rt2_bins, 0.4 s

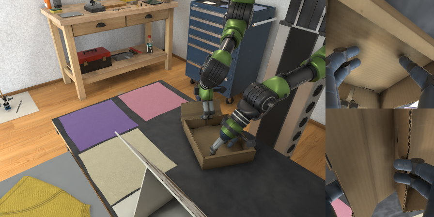R 413 -40 36, 2 6 -100, 32 95 7, 41, tips 0 -30 130, 12 28 131, -12 28 131. L 469 135 21, 1 -25 -97, 99 15 -3, 64, tips 0 41 145, 12 -41 146, -12 -40 146. Base. Camera 962 540 617, -43 -70 -58, -86 51 1

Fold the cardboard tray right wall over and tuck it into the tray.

0 130 133 135 128 129 128 177 128 129 128 128 128 128 128 128 128 128 128 128 128 128 128 122 128 128 128 128 128 128 128 128 128 128 128 128
